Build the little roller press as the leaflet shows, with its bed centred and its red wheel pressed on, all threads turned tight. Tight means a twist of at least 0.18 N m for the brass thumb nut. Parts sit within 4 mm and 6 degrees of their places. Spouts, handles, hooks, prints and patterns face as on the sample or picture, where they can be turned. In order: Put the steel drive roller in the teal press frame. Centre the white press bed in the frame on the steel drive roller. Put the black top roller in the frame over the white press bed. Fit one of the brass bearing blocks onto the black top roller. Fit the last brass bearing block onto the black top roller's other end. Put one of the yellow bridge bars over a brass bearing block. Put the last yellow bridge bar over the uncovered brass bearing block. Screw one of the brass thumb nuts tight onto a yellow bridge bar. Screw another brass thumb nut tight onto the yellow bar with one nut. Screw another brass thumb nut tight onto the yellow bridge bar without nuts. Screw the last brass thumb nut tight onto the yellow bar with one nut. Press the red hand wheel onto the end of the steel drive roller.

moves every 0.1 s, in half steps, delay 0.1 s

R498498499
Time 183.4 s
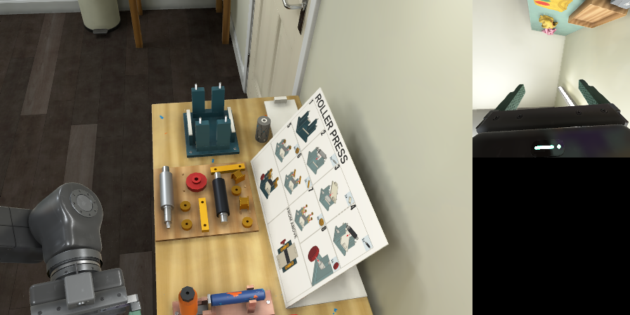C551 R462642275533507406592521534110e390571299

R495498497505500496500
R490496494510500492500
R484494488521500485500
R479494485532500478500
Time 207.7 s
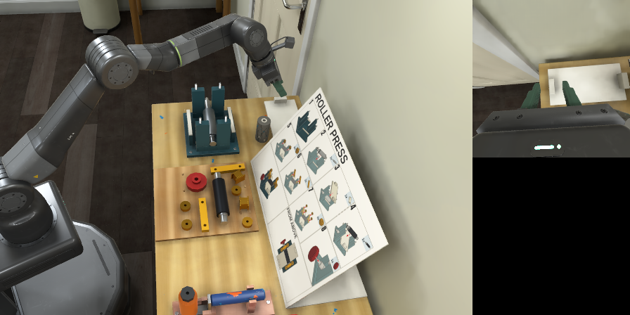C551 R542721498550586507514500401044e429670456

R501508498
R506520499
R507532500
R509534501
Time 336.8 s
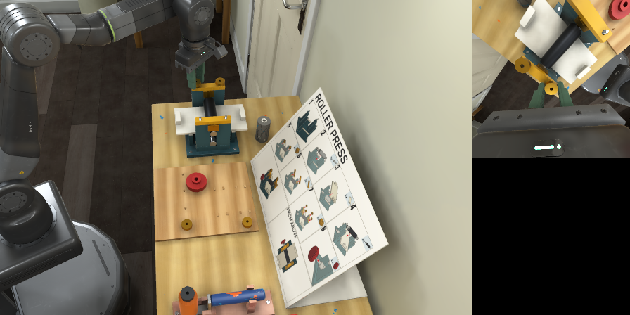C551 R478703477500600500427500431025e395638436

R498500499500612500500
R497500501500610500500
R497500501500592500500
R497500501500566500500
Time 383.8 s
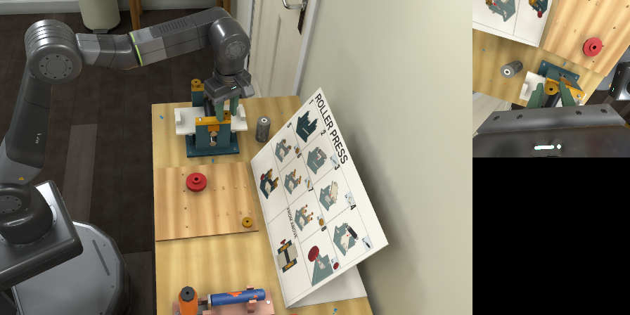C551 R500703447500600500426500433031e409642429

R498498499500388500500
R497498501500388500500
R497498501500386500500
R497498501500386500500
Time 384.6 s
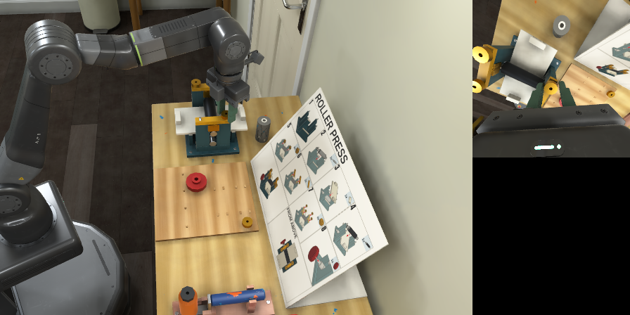C551 R499703447500600500574500433031e409642429

R498500499500388500500
R498498499500388500500
R497498501500388500500
R497498501500388500500
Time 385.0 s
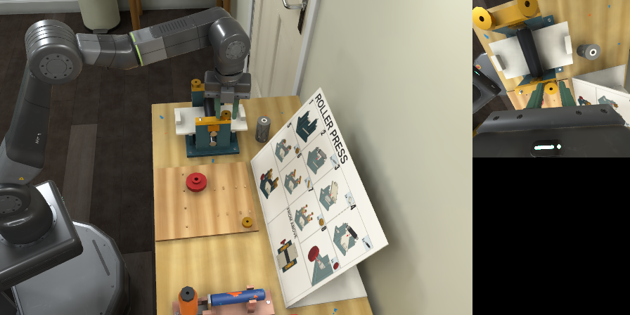C551 R499703447500600500600500510031e409642429

R498498499500388500500
R498498499500388500500
R497498498500388500500
R497498498503388499500
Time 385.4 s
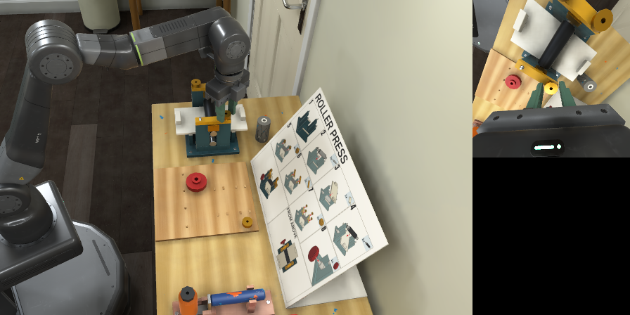C551 R499703447500600499560501580031e409642429

R498498499503398499500
R498498499500420500500
R497498501500448500500
R497500501500476500500
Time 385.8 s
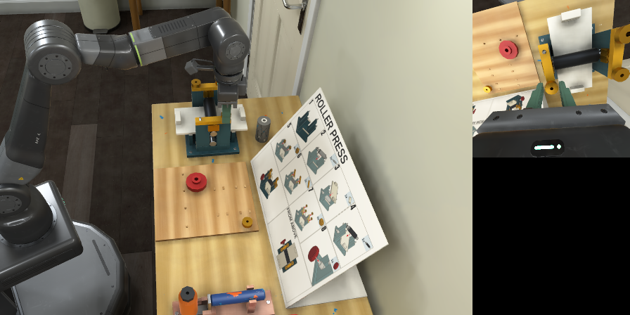C551 R499703447500600500487500599031e409642429

hold
hold
hold
R498498499500502500469
hold
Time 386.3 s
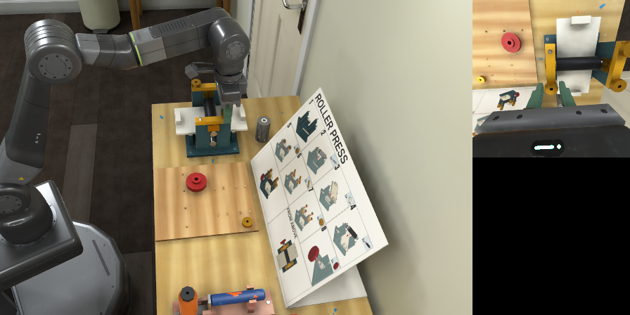C551 R499703447500600500481500598031e409642429

hold
hold
R498498499
hold
R498498499500512500500
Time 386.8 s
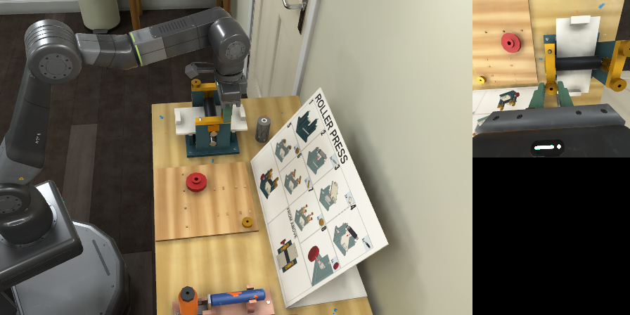C551 R499703447500600500481500598025e409642429

R498498499500536500500
R498498499500566500500
R498498499498592499500
R498498499498606499500
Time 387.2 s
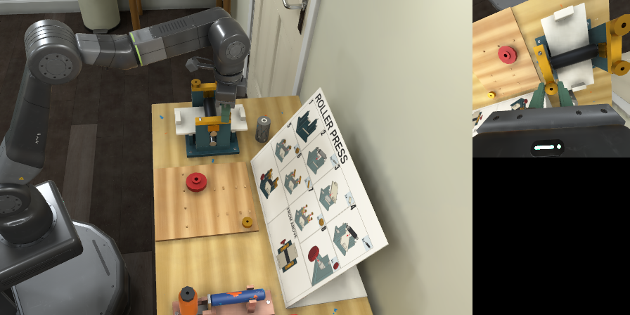C551 R499703447500600500516500599025e409642429

R498498499498610499500
R498498499500612500500
R498498499500612500500
R498498499500612500500
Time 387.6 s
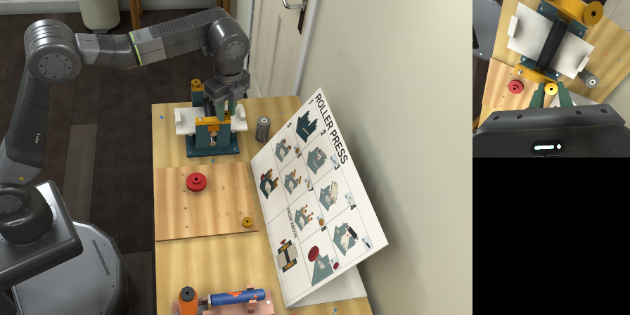C551 R499703448500600500589500546025e408642429

R498498499500612500500
R498498499499614502500
R498498499499614502500
R498498499500612500500
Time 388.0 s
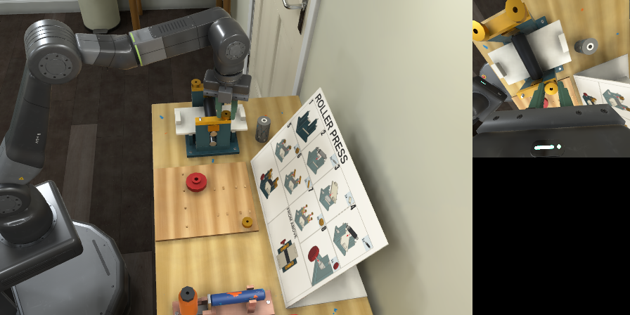C551 R499703448500600500594500465025e409642429

R498498499500612500500
R498498499500612500500
R498498499500612500500
R498498499500612500500
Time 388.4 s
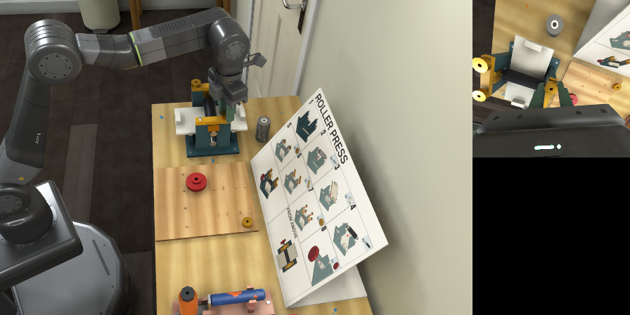C551 R499703447500600500547500412025e409642429

R498498499500612500500
R498498499500612500500
R498498499500612500500
R498498499500612500500
